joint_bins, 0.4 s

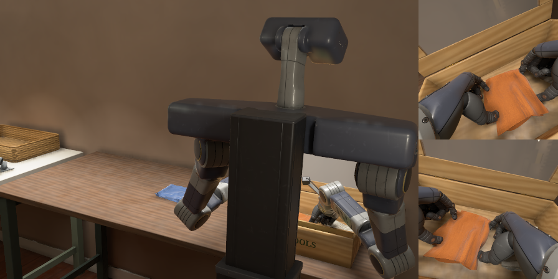R joints 9 30 -52 81 6 -60 66, 554 39 844, 6 44 -90, 98 -19 -3, 38, tips 15 10 125, 15 83 125, 6 44 74, -10 41 66, -21 39 60. L joints 45 34 -61 82 39 -58 16, 568 149 846, -2 -33 -94, -100 9 -1, 35, tips 15 -12 125, 15 -80 125, 6 -43 73, -10 -40 66, -22 -39 59. Torso joints 605. Base. Camera -928 -280 1538, 86 44 -25, 46 -89 2

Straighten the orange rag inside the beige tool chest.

128 128 128 128 128 128 128 100 128 128 128 128 128 128 128 128 128 128 128 128 128 128 128 126 127 129 127 129 130 130 59 128 126 128 128 131 128 128 128 125 128 128 125 129 127 126 128 128 128 128
